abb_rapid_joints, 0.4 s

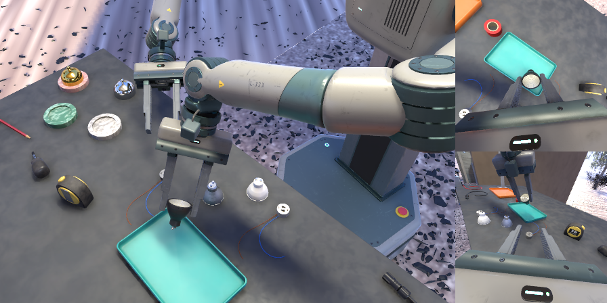R joints 66 57 -89 107 -46 8 -65, 661 -131 94, 48 82 -31, 86 -50 0, 52. L joints 100 16 -111 90 70 -77 -49, 739 86 106, 44 20 -88, 74 -63 23, 48. Torso joints 639. Camera 896 484 763, -36 -53 -76, -83 56 0
T_ROB_R: MoveAbsJ [66.4,56.6,-89.4,106.7,-45.7,7.9,-65.0], vmax, fine, tool0;
T_ROB_R: g_MoveTo 52.1;
T_ROB_L: MoveAbsJ [99.5,16.3,-110.7,90.3,69.9,-76.9,-48.5], vmax, fine, tool0;
T_ROB_L: g_MoveTo 48.4;
Set_torso [639.5];

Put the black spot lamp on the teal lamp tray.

T_ROB_R: MoveAbsJ [66.6,56.9,-89.1,106.9,-45.6,8.3,-64.9], vmax, fine, tool0;
T_ROB_L: MoveAbsJ [99.1,19.4,-121.6,99.4,48.0,-74.2,-53.2], vmax, fine, tool0;
T_ROB_L: g_MoveTo 38.4;
